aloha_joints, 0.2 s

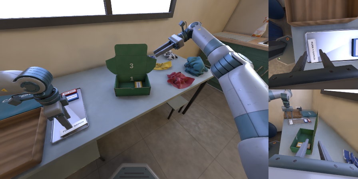R joints 92 26 -68 37 -49 94 -75, 784 -157 256, -7 84 -53, 100 8 0, 43. L joints 115 70 -111 144 -82 90 -163, 361 342 70, -5 7 -100, 82 57 0, 54. Torso joints 576. Base. Head 0 43. Camera 138 1 507, 73 0 -68, 0 -100 0
[2.003, 1.223, -1.931, 2.509, -1.428, 1.568, -2.852, 0.42, 1.610, 0.448, -1.193, 0.646, -0.864, 1.639, -1.302, 0.34, 0.576, 0.000, 0.000, 0.000, 0.001, 0.749]

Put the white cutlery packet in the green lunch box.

[1.983, 1.222, -1.942, 2.511, -1.458, 1.556, -2.847, 0.42, 1.610, 0.448, -1.193, 0.646, -0.864, 1.639, -1.302, 0.34, 0.576, 0.000, 0.000, 0.000, 0.000, 0.749]
